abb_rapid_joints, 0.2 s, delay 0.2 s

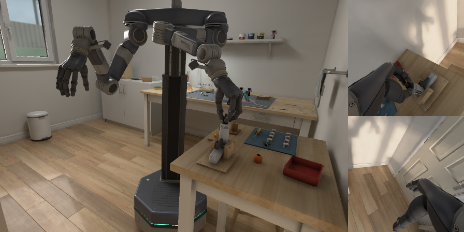R joints 57 36 -37 110 32 -98 -2, 472 -339 212, 0 0 -100, 100 0 0, 96, tips 15 -12 123, 21 106 124, 4 106 125, -13 107 122, -28 104 102. L joints -57 89 108 94 -91 -36 5, 540 200 150, -1 -1 -100, -76 -65 1, 13, tips 16 -32 124, 25 -59 125, 5 -61 125, -10 -42 56, -22 -42 51. Torso joints 628. Base. Camera 1178 45 335, -96 -3 -28, -4 100 3
T_ROB_R: MoveAbsJ [57.0,35.6,-37.1,109.7,32.0,-98.4,-2.2], vmax, fine, tool0;
T_ROB_R: g_MoveTo 96.0;
T_ROB_R: Set_thumb [14.9,-12.0,123.1];
T_ROB_R: Set_index [21.1,105.6,124.2];
T_ROB_R: Set_middle [3.9,106.3,125.3];
T_ROB_R: Set_ring [-12.5,106.7,121.6];
T_ROB_R: Set_little [-28.1,104.4,102.2];
T_ROB_L: MoveAbsJ [-56.5,89.1,107.8,93.8,-90.8,-36.0,5.1], vmax, fine, tool0;
T_ROB_L: g_MoveTo 13.0;
T_ROB_L: Set_thumb [15.6,-31.9,123.9];
T_ROB_L: Set_index [25.0,-59.0,125.2];
T_ROB_L: Set_middle [5.5,-60.6,124.8];
T_ROB_L: Set_ring [-9.8,-41.8,56.2];
T_ROB_L: Set_little [-21.7,-41.8,50.8];
Set_torso [627.8];
Set_base [0.0,0.0,0.0];

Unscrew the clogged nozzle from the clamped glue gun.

T_ROB_R: MoveAbsJ [57.0,35.6,-37.1,109.6,32.0,-98.3,-2.2], vmax, fine, tool0;
T_ROB_L: MoveAbsJ [-51.6,88.8,108.2,99.6,-55.8,-45.5,-52.8], vmax, fine, tool0;
T_ROB_L: g_MoveTo 19.1;
T_ROB_L: Set_thumb [14.7,-29.8,123.9];
T_ROB_L: Set_index [24.4,-63.4,125.2];
T_ROB_L: Set_middle [5.5,-63.6,124.9];
T_ROB_L: Set_ring [-9.8,-40.8,57.6];
T_ROB_L: Set_little [-21.4,-41.8,50.7];
Set_base [0.1,-0.1,0.0];
